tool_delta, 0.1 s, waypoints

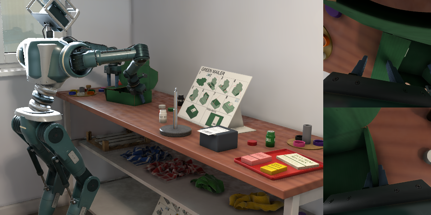R -116 554 2632, 31 87 39, 78 0 -63, 9. L -306 484 2793, 0 100 0, 78 0 -62, 54. Base. Camera 577, 0 22 98, 100 -1 0

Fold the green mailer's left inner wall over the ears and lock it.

R496503511500503499491 L502520515500505500492 B499499500
